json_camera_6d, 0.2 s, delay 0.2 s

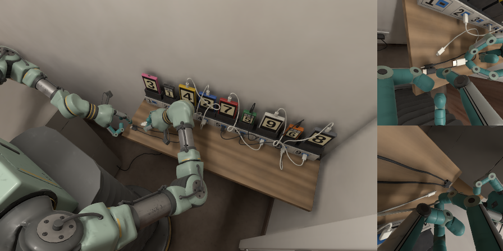R -171 -1 976, -62 21 76, -74 -47 -48, 12, tips 0 28 99, 7 2 141, -7 2 141. L -261 -16 988, 71 23 67, 69 -44 -58, 10, tips 0 0 147, 16 -10 108, -17 -10 109. Base. Camera 1705, -5 -48 -88
{"right": {"position": [-0.171, -0.001, 0.976], "rotation": [-0.258, 0.857, -0.447, -0.739, -0.473, -0.480], "gripper": 0.012, "thumb": [0.000, 0.028, 0.099], "index": [0.007, 0.002, 0.141], "middle": [-0.007, 0.002, 0.141]}, "left": {"position": [-0.261, -0.016, 0.988], "rotation": [-0.161, -0.866, 0.474, 0.686, -0.444, -0.577], "gripper": 0.010, "thumb": [0.000, 0.000, 0.147], "index": [0.016, -0.010, 0.108], "middle": [-0.017, -0.010, 0.109]}, "base": [0.000, 0.000, 0.000]}

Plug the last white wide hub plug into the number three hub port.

{"right": {"position": [-0.170, 0.000, 0.974], "rotation": [-0.275, 0.851, -0.447, -0.732, -0.487, -0.477], "gripper": 0.014, "thumb": [0.000, 0.027, 0.099], "index": [-0.008, 0.000, 0.131], "middle": [0.008, 0.002, 0.133]}, "left": {"position": [-0.231, -0.024, 1.007], "rotation": [-0.102, -0.874, 0.474, 0.694, -0.404, -0.595], "gripper": 0.010, "thumb": [0.000, 0.000, 0.147], "index": [0.016, -0.010, 0.109], "middle": [-0.017, -0.010, 0.108]}, "base": [0.000, 0.000, 0.000]}
